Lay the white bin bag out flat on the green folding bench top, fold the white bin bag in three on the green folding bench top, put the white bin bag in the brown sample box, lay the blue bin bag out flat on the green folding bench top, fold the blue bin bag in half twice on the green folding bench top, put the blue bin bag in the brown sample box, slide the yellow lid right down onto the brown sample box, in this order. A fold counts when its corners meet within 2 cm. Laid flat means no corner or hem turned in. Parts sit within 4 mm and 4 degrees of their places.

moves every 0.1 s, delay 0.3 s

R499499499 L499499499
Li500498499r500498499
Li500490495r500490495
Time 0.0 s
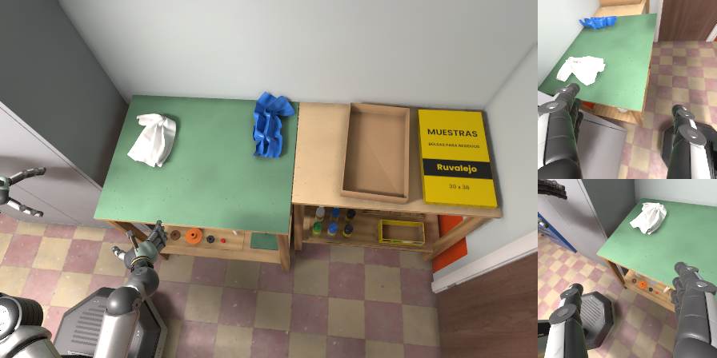C565 R386769329461564566589509544126t500425645i523574647m500574647r477574647e387737210 L288775376575563519506522403126t500576645i523426647m500426647r477426647e167696353

Li500486493r500486493
Li500480489r500480489
Li500485491r500485491
Li500487491r500487491
Li500491493r500491493
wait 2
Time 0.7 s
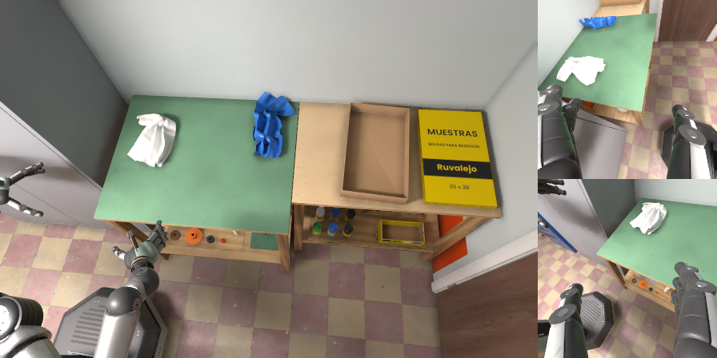C565 R386770329461564566589510544126t500425645i523574647m500574647r477574647e387737210 L288775376575563519506522403126t500576645i523406636m500426647r477406636e167695353

Ri500503499r500503499
Ri500511495r500511495
Ri500517491r500517491
Ri500521487r500521487
Ri500517489r500517489
Ri500511492r500511492
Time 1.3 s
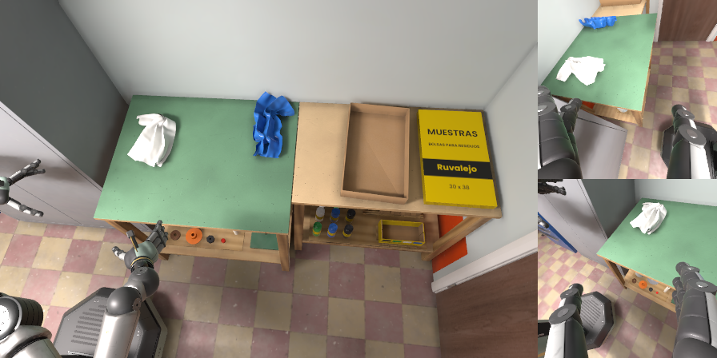C565 R386770329461564566589510544126t500425645i523577645m500574647r477577645e387737210 L288775376575563519506522403126t500576645i523398630m500426647r477398630e167695353

Ri500507494r500507494
hold
hold
B501498500
B502491501
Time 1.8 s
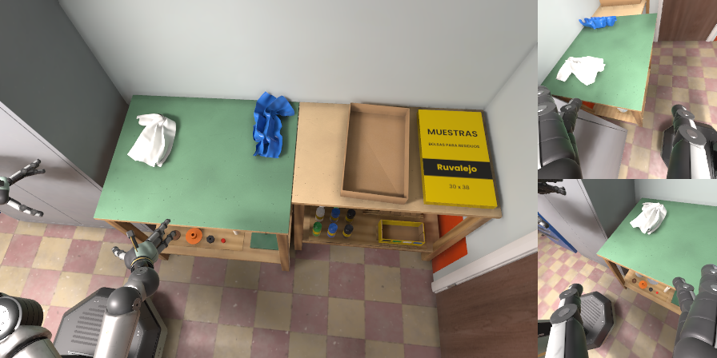C565 R386770329461564566589510544126t500424645i523600631m500574647r477600631e387737210 L288775376575563519506522403126t500576645i523398630m500426647r477398630e167696353

B505482501
B508474501
B510466502
B512458503
B514451503
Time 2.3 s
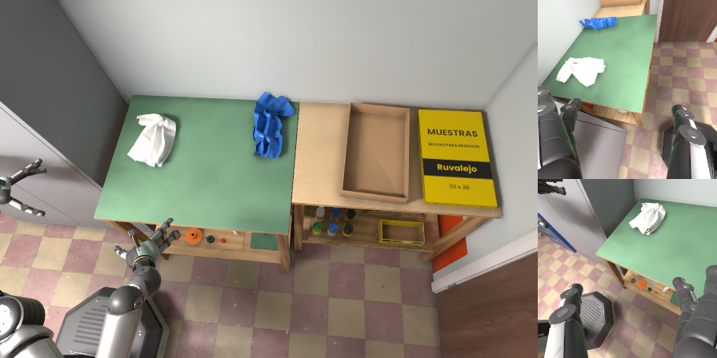C565 R388769330461564566589509544126t500424645i523602629m500574647r477602629e391737210 L291775376576563519507522403126t500576645i523398630m500426647r477398630e170696353

B515446503
B516442504
B518438504
B519436504
B519435504
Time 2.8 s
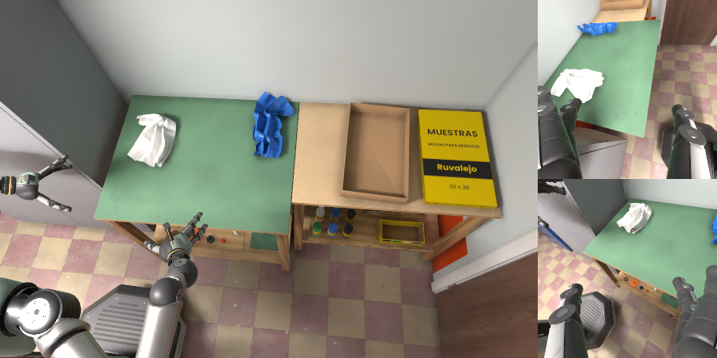C565 R413769334460564566589509545126t500424645i523602629m500574647r477602629e416736215 L315775380575563520507522403126t500576645i523398630m500426647r477398630e194696356

B519435504
B518435504
B517439504
B517441504
B515447503
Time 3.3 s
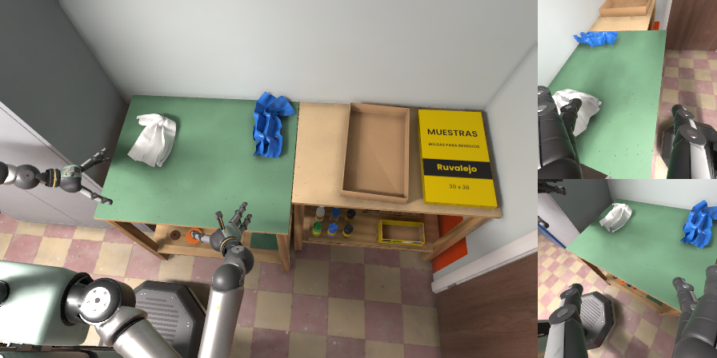C565 R449770341459564565588509547126t500424645i523602629m500574647r477602629e454736222 L351775385575563521509522403126t500576645i523398630m500426647r477398630e230696359

B514453503
B512459503
B510466502
B507474502
B505482501
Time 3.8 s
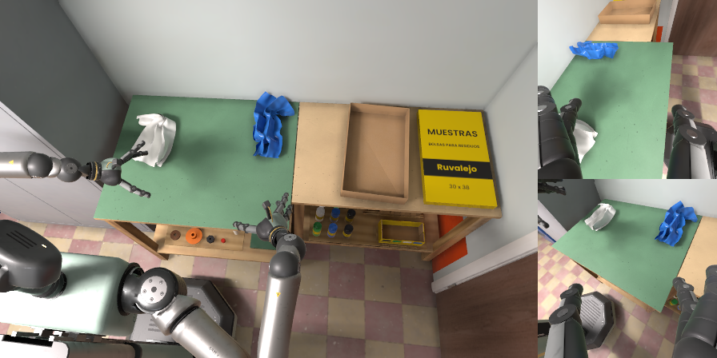C565 R481770347458564564587510548126t500424645i523602629m500574647r477602629e487737228 L381775390574563522510522403126t500576645i523398630m500426647r477398630e260696362

B503490500
hold
hold
hold
hold
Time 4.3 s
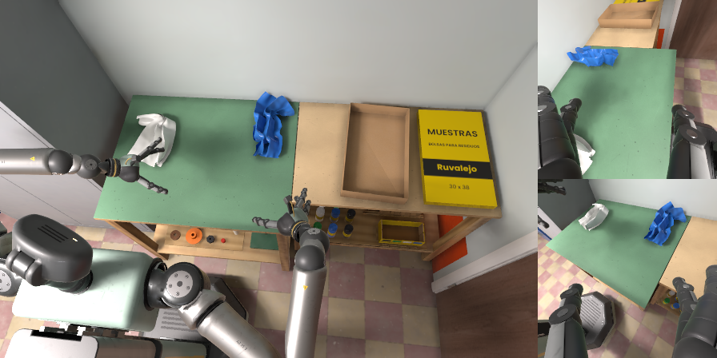C565 R493770350457564564587510548126t500424645i523602629m500574647r477602629e500737231 L394775392574563522511522403126t500576645i523398630m500426647r477398630e273696364

hold
hold
hold
hold
hold
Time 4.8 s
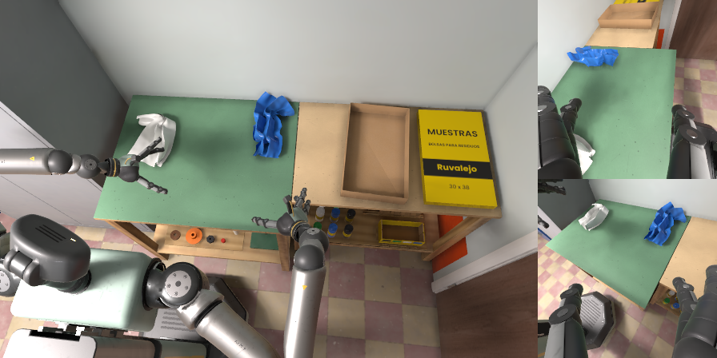C565 R493770350458564564587509548126t500424645i523602629m500574647r477602629e500736231 L394775392574563522511522403126t500576645i523398630m500426647r477398630e273695364

R499494499e501495501 L499494499e501495501
R499486499e501487501 L500486499e501487501
R499479499e501480501 L499479499e501480500
R499475499e501477501 L498475499e500477499
R499473499e501476501 L498473499e499476498
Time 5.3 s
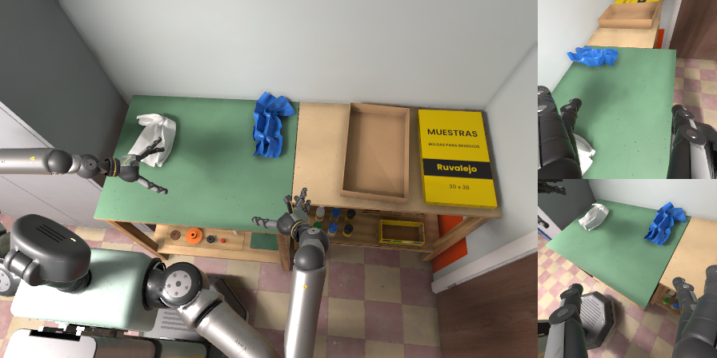C565 R493769350458564564587510548126t500424645i523602629m500574647r477602629e500736231 L394774392574563522511522403126t500576645i523398630m500426647r477398630e273695364

R498475499e501478501 L499476499e500478499
R499479499e501480501 L499480499e501481501
R499487499e500483500 L499487499e502484504
Le502493503
hold
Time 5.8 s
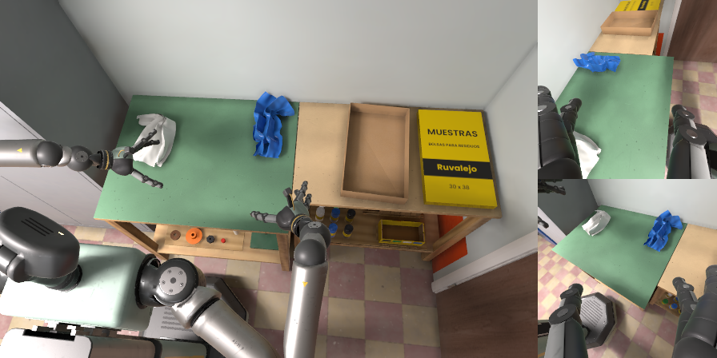C565 R493756350458564564587509548126t500424645i523602629m500574647r477602629e500724231 L394761392574563522511522403126t500576645i523398630m500426647r477398630e273682363

hold
hold
hold
R491502503506491498500t500503500m500498500 L497501501498497500500t500497500m500503500
R484506508511482496500t500506500m500494500 L495504504496494500500t500494500m500506500
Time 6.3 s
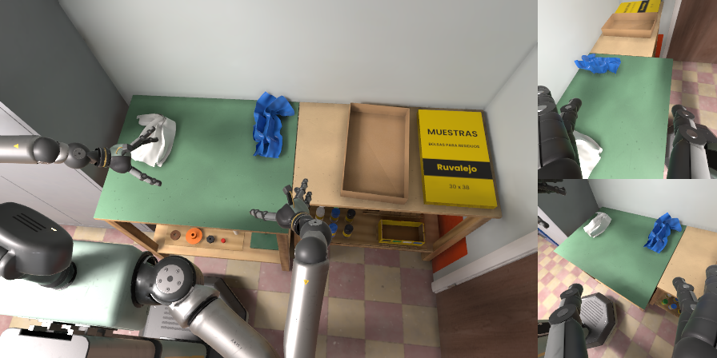C565 R493753350457564564587509548126t500424645i523602629m500574647r477602629e500720231 L394759392574563522511522403126t500576645i523398630m500426647r477398630e273679364

R482508510514479495500t500509500m500491500 L494506506495492501500t500491500m500509500
R481508510516479494500t500510500m500490500 L493506506494491501500t500490500m500510500
R480508509518479493500t500510500m500490500 L492505505495491501500t500490500m500511500
R479507508519478493500t500508500m500489500 L490505505495491501500t500492500m500511500
R479507509520478493500t500506499m500489499 L489505505495491501500t500494500m500511500
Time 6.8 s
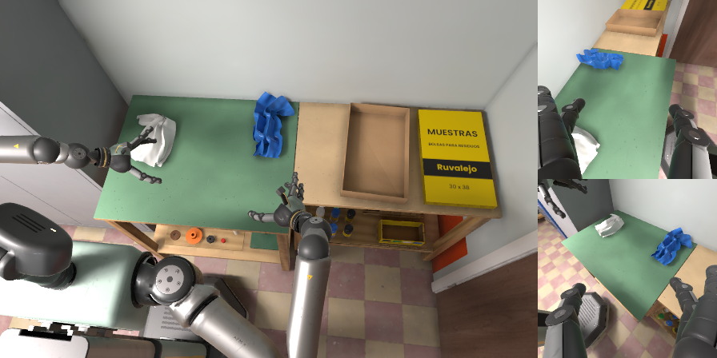C565 R488755353446557562575498566119t500430645i523602629m500567647r477602629e502721234 L392760394572565525518517403120t500570645i523398630m500432647r477398630e274679364

R479508510520479492500t500506499m500489499 L489506506495491501500t500494500m500511500e498504501
R479509510521478491500t500506500m500490500 L489506506496491501500t500494499m500511500e496507502
R478508511521478491500t500507500m500489500 L488505507496490501500t500493499m500511500e497506502
R477508512522478491500t500508500m500489500 L487505506496490502500t500492499m500511500
R476508513523478491500t500509500m500488500 L487505506496491502500t500491500m500512500
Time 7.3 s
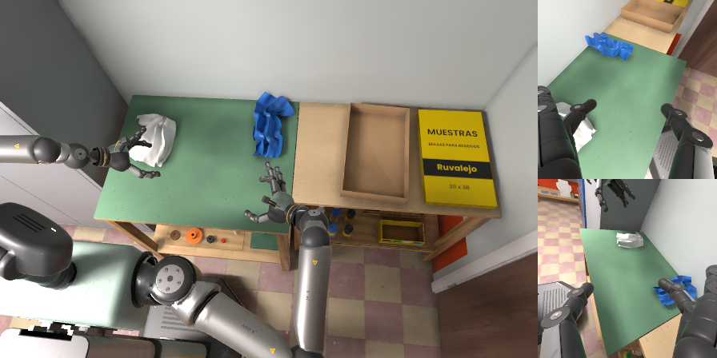C565 R476760358428544554540462583091t500442645i523602629m500551646r477602629e507721241 L387764398566569530535507406091t500558646i523398630m500449647r477398630e273679364

R475508514524477490500t500509499m500488500 L486505506496491502500t500491500m500512500
R474508515524477490500t500509500m500488500 L485504507497490502500t500491500m500512500
R472508516524476490500t500509500m500488500 L484504507497490502500t500491500m500511500e498503500
R471508516524476489500t500509500m500495500 L484504506497491502500t500491500m500506500e495509502
R469507517524475489500t500510500m500495500 L484504507497491502500t500490500m500504500
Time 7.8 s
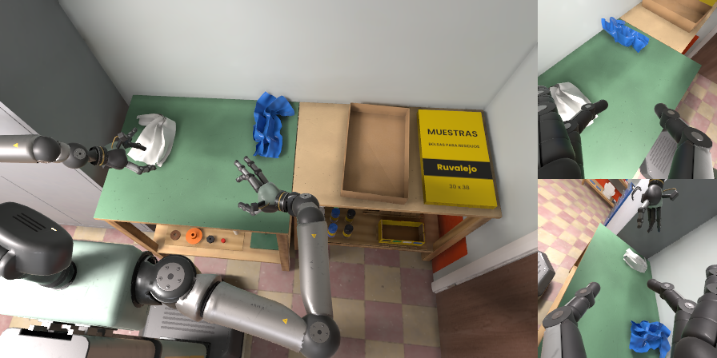C565 R464765365415537537497425566065t500452645i523602629m500535647r477602629e516720258 L381767402558574535551501414064t500548645i523398630m500466647r477398630e272680364

R469506518525475489500t500511500 L484504507498491502500t500489500
R469506517525474489500t500512500m500498500 L484505506498491502500t500488500
R468506517524474488500t500502499m500496499 L484504506498492502500t500498500m500505499
R467505518525473487500t500510497i500498502m500484495r500498502 L484503507498492502500t500491497i500502501m500517494r500502501
R467504518525471487500t500502500i500501500m500501500r500501500e488492561 L483504507498492502500t500497500i500500499m500500499r500500499e499503501
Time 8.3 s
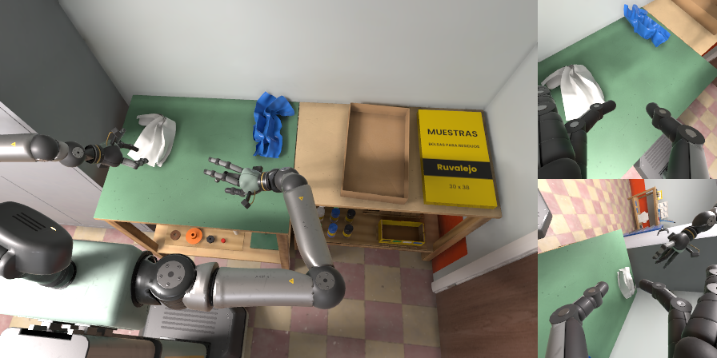C565 R448770374410541513461409515041t500465645i523602629m500524646r477602629e521721285 L372770406548578541565499424041t500535645i523398630m500476647r477398630e270682364

R467504517525471488500t500504500m500504501e483486560 L483504507498492502500t500498500m500498501e497510502
R467504517525471488500t500500501m500504502 L484504507498492502500t500498501i500498498m500491503r500498498e498508503
R468505515524469487500t500502501m500504501 L484505507499492503500i500498498r500498498
R470504514523469487500 L485505507499493502500
R470504515523469488500 L486505507498493502500
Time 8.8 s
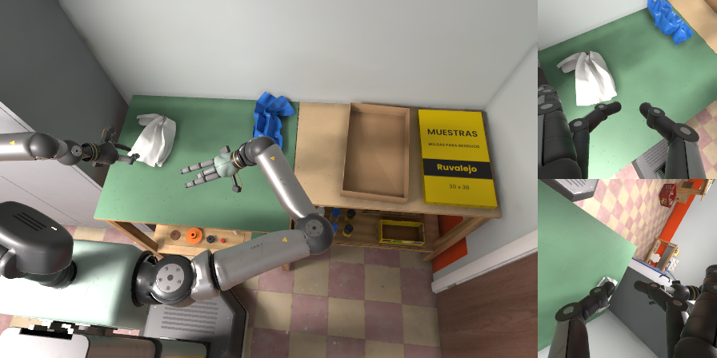C565 R431774384420559491453428450029t500473644i523603629m500519645r477603629e516719317 L364773410538581544576499435027t500527645i523402633m500482645r477402633e269684364

R470505515524467488500 L485506508498493502500i500498498r500498498
R471506514523467488500t500501500 L486507508499493502500
R473506514522467488500 L486508508499493502500i500497497r500497497
R474506513521466489500e456475531 L487508508498493501500
R474507513520467489500e457476526 L488508508498493501500i500495496r500495496e500509504
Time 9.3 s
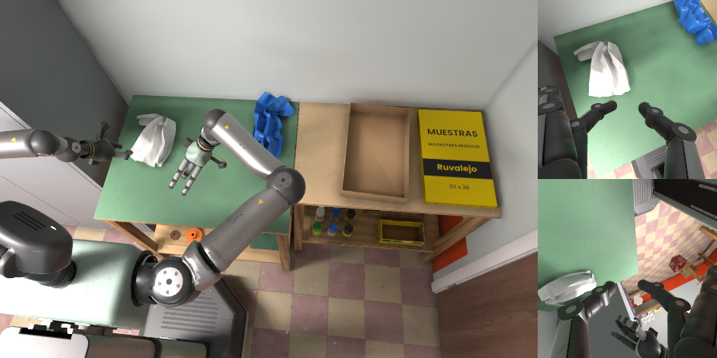C565 R415778392445581481488470405030t500475645i523603629m500523646r477603629e499708344 L355776415529584546585500447030t500525645i523404635m500477647r477404635e269685365

R475508514519467490500e457480523 L488510508498494501500e499514505
R476510514518467490500 L488511509499494501500e499513506
R476511514518467490500 L488512509498493501500i500496496r500496496
R476512514517468491500 L488513509498493501500i500496497r500496497
R477513513516469492500 L489514508498494501500
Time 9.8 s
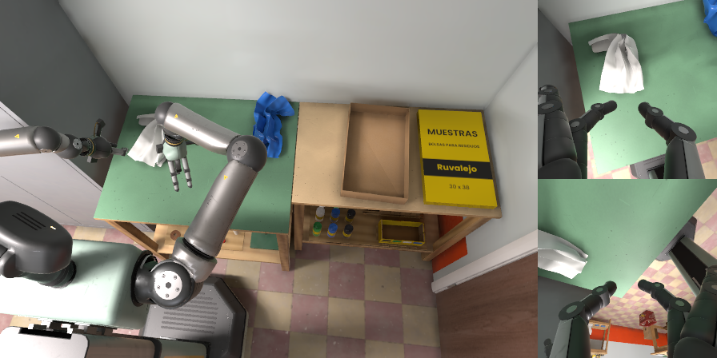C565 R402782400471595488542502409030t500475645i523603629m500523646r477603629e476695359 L348781420521586546590501457030t500525645i523404635m500477647r477404635e268689366

R478514513515470492500 L490515508498494501500
R478516513514471493500 L490516508498493500500
R478517513514473494500 L490518507498493500500
R479518512513475494500 L490518507498494501500e502514506
R480519511513476495500 L491518506498494501500e500519506
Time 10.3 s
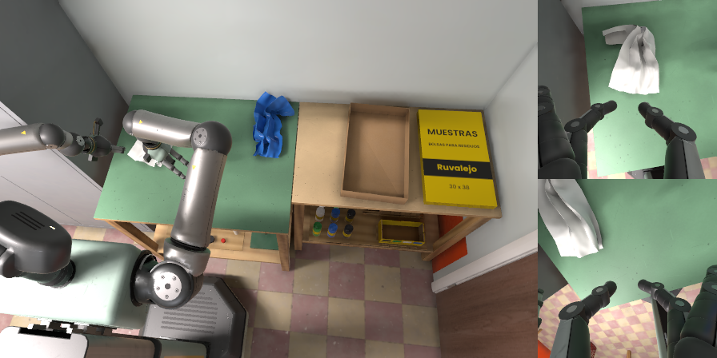C565 R388790409490599509591513460030t500475645i523603629m500523646r477603629e455690366 L341790426514589544595501470030t500525645i523398630m500477647r477398630e269693369

R483520510512478496500 L492518506498494500500
R484520508511480496500 L492519505499494500500
R485520507511482496500 L492519504499494500500
R488518506510485497500 L492518504499495500500
R494510503506492499500 L495510502
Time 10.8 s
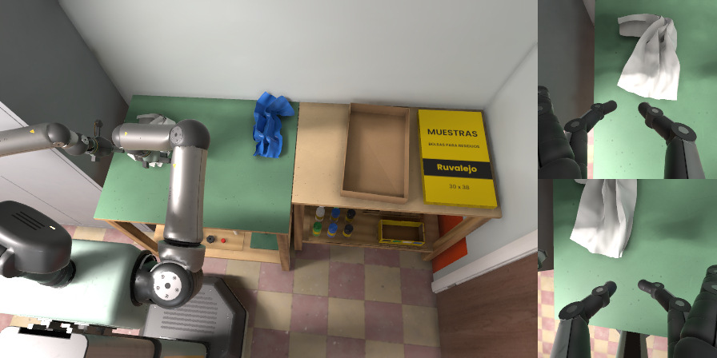C565 R376801417491595528599507510030t500475645i523603629m500523646r477603629e442693370 L335801430508591542598500482030t500525645i523398629m500477647r477398629e269701372

hold
R501499498 L501499498
hold
hold
hold
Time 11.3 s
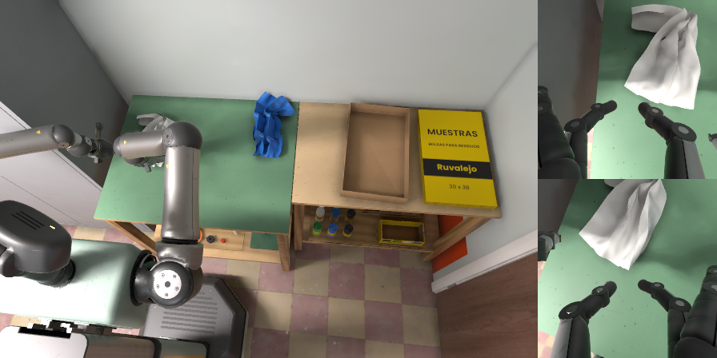C565 R370808420488591539595500531030t500475645i523603629m500523646r477603629e437697371 L331808432505591541599499488030t500525645i523398629m500477647r477398629e270705373

L501498499
R502499498
L502498498
hold
hold
hold
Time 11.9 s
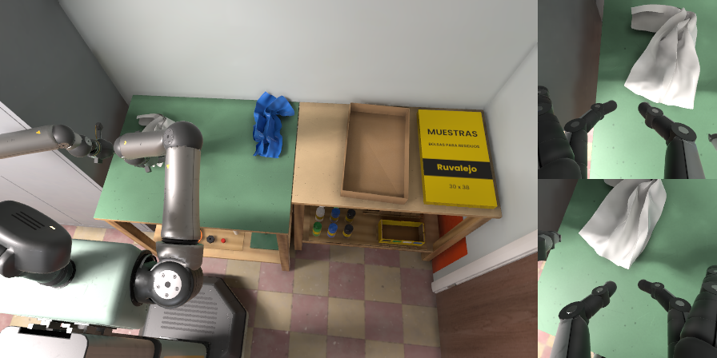C565 R371808420488591539595500531030t500475645i523603629m500523646r477603629e437697371 L331808432505591541599500488030t500525645i523398629m500477647r477398629e270705373

R501499500499501501500t500504500m500497500 Lt500496500m500504500
R501500500498504502500t500505500m500496500 L501500500t500495500m500505500
R503501502497508503500t500505500m500496500 L502501501t500495500m500505500
R504502503495511505500t500505500m500496500 L503501502499500500500t500495500m500505500
R504502505494513506500t500505500m500496500 L504502503t500495500m500505500
R505503505493514507500m500496500 L504502504t500497499m500505498
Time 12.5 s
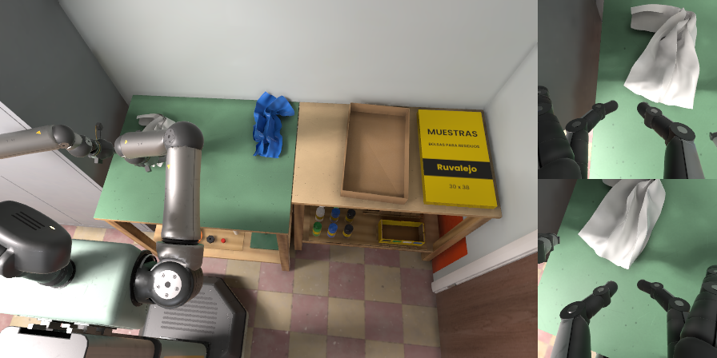C565 R371808420487592538596502528026t500478645i523603629m500521646r477603629e437697371 L331808432505591541599500488025t500523645i523398629m500480647r477398629e270705373

R505503505493515507500t500503499i500499501m500496499r500499501 L504502504t500490496i500504504m500515494r500504503
R504502505493515507500t500510496i500496503m500486495r500496503 L504502503t500499500i500500499m500501500r500500499
R504503505492515507500t500501500i500499500m500499500r500499500e503511502 L504502503t500495498i500502502m500506498r500502501
R505503505492515507500t500504499i500499501m500495499r500499501e504509501 L503502504t500502502i500498498m500493503r500497498
R505503505493515507500t500497502i500502498m500505503r500502498 L504502504m500495502r500499500
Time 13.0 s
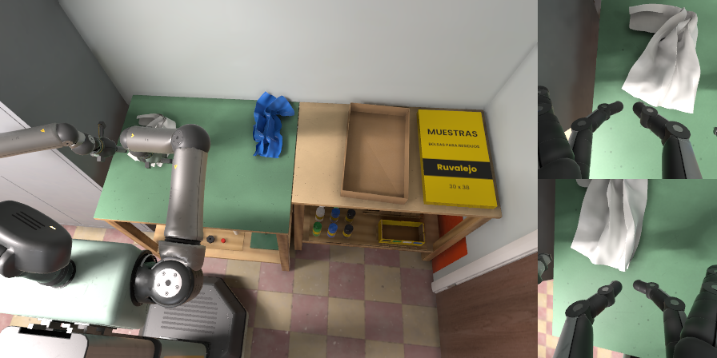C565 R372810423486594531599513506015t500483645i523603629m500516646r477603629e441703372 L333810434505592540599499488013t500517645i523398629m500487646r477398629e272706375

R505503505493515507500t500497501 L504502503r500499499
R505503506493516507500i500501499r500501499 L504502503i500497497
R505503505493515507500 L504502503i500497498
R505503505493515507500m500501500 L504502503r500499499
R506503505493515507500 L503502504500499500500
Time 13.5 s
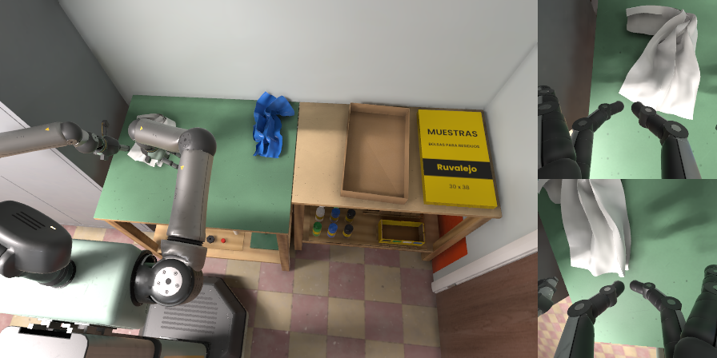C565 R374812426481596521593525471008t500486644i523601630m500512646r477601630e444708373 L335812437505592540599499488010t500515645i523400632m500487646r477398630e275707376

R505503505493515507500 L503502504
R505503505493515507500 L504502503i500499499
R505503505493515507500 L504502503
R505503505493515507500 L504502503
R505503504493515507500 L504502504
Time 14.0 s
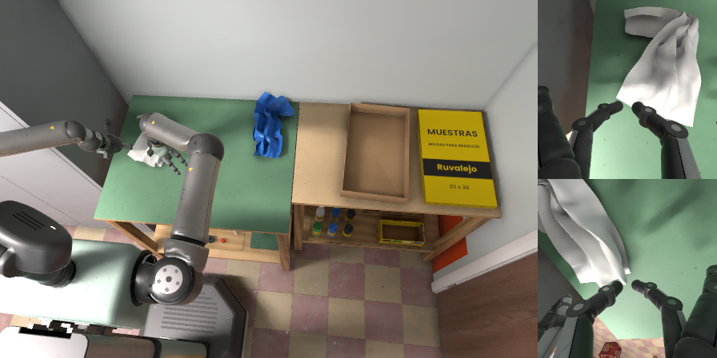C565 R377815430474595514576529442012t500484645i523603629m500514647r477603629e448715373 L336813439505592540599499489011t500516645i523398630m500486646r477397629e278709378

R505503504493515507500 L504502504
R505503505493515507500 L504502503
R505503505493515507500 L503502503
R505504504493515507500 L503502504499500500500
R505504504493515507500 L504502503
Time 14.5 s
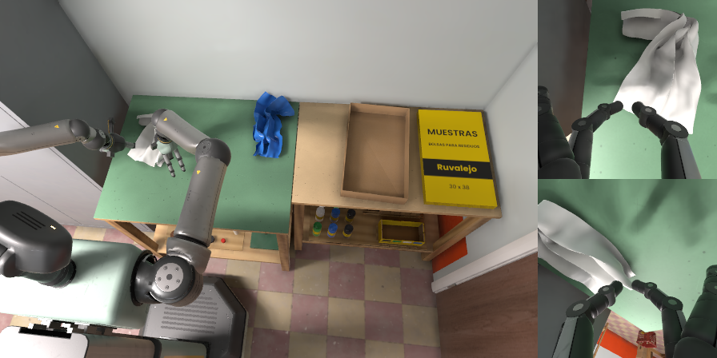C565 R379817433465593509552528419012t500484645i523603629m500514647r477603629e451722373 L338815442505592540599499489011t500516645i523397629m500486646r477397629e280710379

R505503504493515507500 L504502503
R505503505493515507500 L503502504
R505503505493515507500 L503502504
R504503504493515507500 L503502503
R505503504493515507500 L504502503
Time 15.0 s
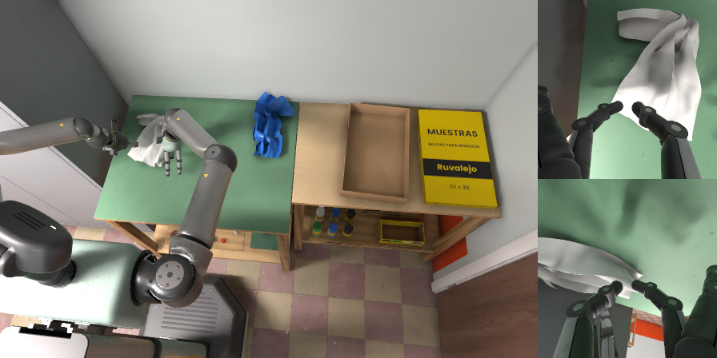C565 R381819436455589508523520405012t500484645i523603629m500514647r477603629e455729371 L340817444505592539599499489011t500516645i523397629m500486646r477397629e283711381

R505504504493515507500 L504502504
R504503505493515507500 L503503504
R504504504493515507500 L503503503
R502505504494513506500 L503504503
R500507504494511505500 L504506504
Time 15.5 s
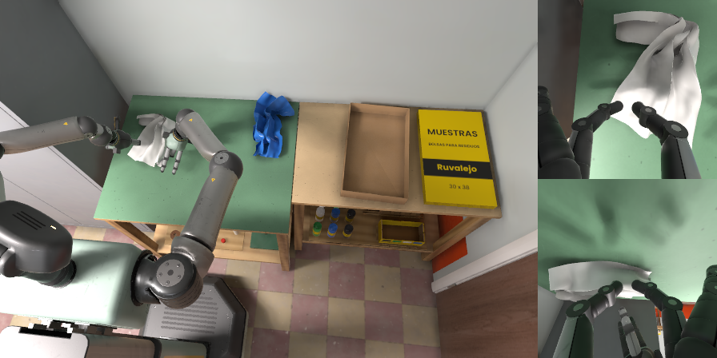C565 R383821439448585510495508400012t500484645i523603629m500514647r477603629e458736370 L341819447505592539599499489011t500516645i523397629m500486646r477397629e286713382

R495509504496508503500 L503510504
R491512503498505502500 L502514504
R488513503 L502517505
R487514503 L502518504
R487513503 L502516504
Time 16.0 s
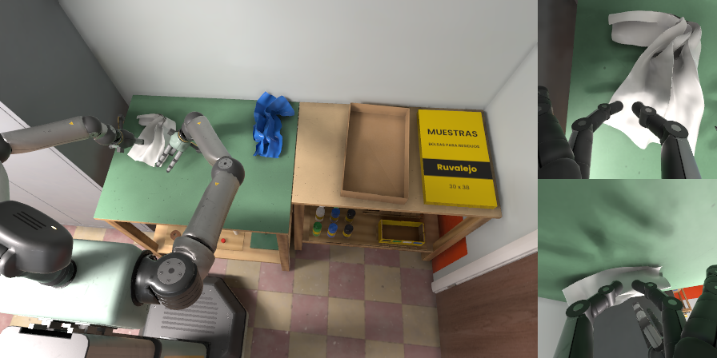C565 R383825443442580513470494405012t500484645i523603629m500514647r477603629e457742368 L343823450505592539599499489011t500516645i523397629m500486646r477397629e289716383

R489512502 L502514504
R492508501 L502510502e506513501
R496505500 L501506500e502513500
R498501499 L500502500e501509500
hold
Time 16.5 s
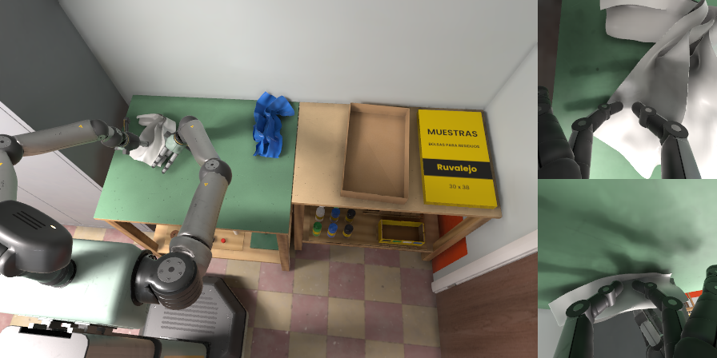C565 R376833445441580513468493405012t500484645i523603629m500514647r477603629e447746370 L344832453505592539599499489011t500516645i523397629m500486646r477397629e293722385

hold
hold
Lt500501500
hold
hold
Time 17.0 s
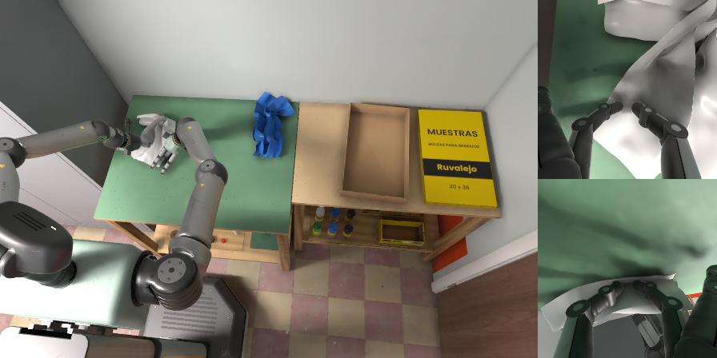C565 R374834445441580514468493405012t500485645i523603629m500514647r477603629e445747370 L344834453505592539599499489011t500515645i523397629m500486646r477397629e293725385

hold
Rt500499501
R501500498 Lt500501501
L500501498
R503501496500499500500 L500501496499499501500
R508501493500498500500 L500501493
R513502489500498500500 L501502489500499501500
R518502485500497500500 L501502485500499500500
R522502482499495500500 L501502483500498500500
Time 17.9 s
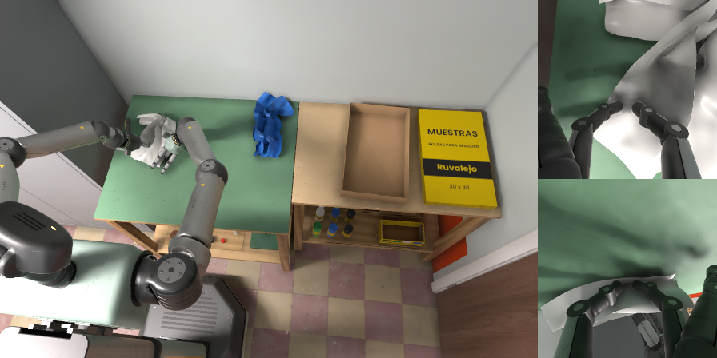C565 R375834445441580514469493405012t500484645i523603629m500514647r477603629e445747370 L344834453505592539599499490012t500516645i523397629m500486646r477397629e293725385

R523502481499495500500 L502502482499498501500
R523502481499495499500 L502502482499498501500
R523502481499495499500 L501502481
R523502481499495500500 L501502481499498500500t500502501
R522502481499495500500 L501502482499498500500
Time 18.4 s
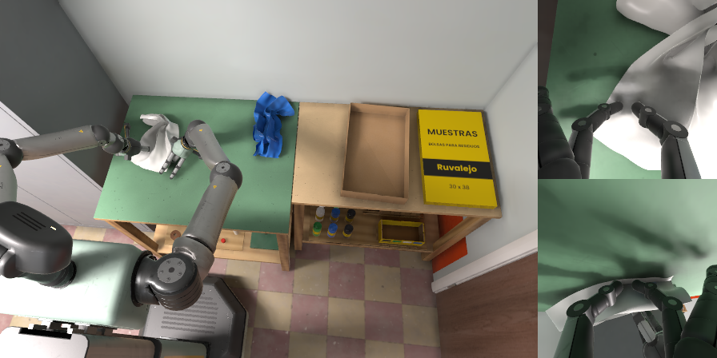C565 R384834438440579510475494403012t500484645i523603629m500514647r477603629e458747367 L345834447504592539600499493011t500515645i523397629m500486646r477397629e291725384

R522502481499495500500 L501502481500498501500
R522502479499495500500 L502502479500498501500
R521502477499495499500 L504502476499498500500
R520502473499496499500 L507502472499498500500t500503501
R518502471499496499500 L509502470499497501500
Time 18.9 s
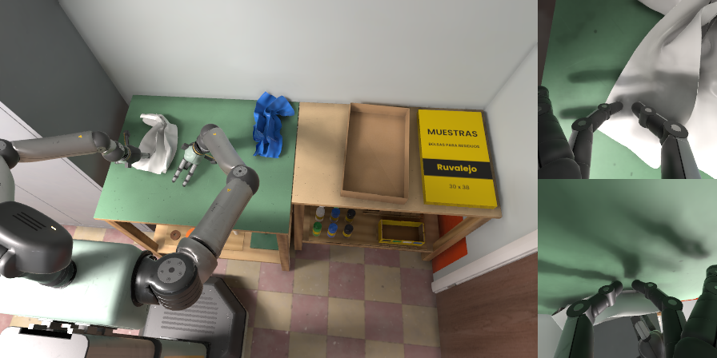C565 R396834429439579505484494401012t500484645i523603629m500514647r477603629e470745363 L346834438502592540600499497011t500515645i523397629m500486646r477397629e288725383

R517502469499496499500e521495486 L510502467499497501500
R516502468499497499500 L510502467
R516502468499497498500 L510502467499498500500
R516503467498497498500t500501500 L511502465499497500500
R515503467498497499500 L510502466500497501500
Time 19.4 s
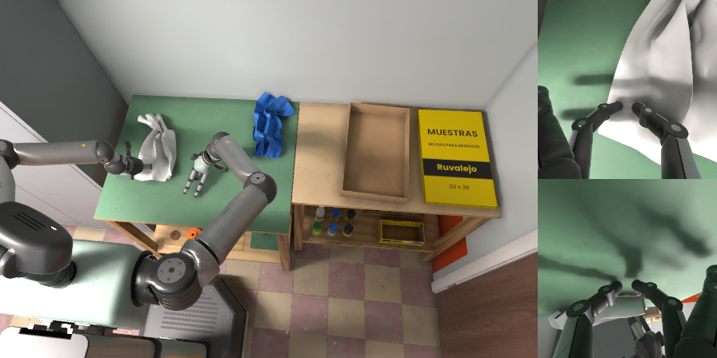C565 R406834416440580500492494400013t500484645i523603629m500514647r477603629e483743355 L350834424500592539600499502011t500515645i523397629m500486646r477397629e289725383

R513503466499498499500t500501499 L508502465
R510503465499499499500 L506502464499499501500
R507503465498499499500 L504502464e513505503
R503503465t500501500 L502503464e515504503
R501503465499499499500 L500503464
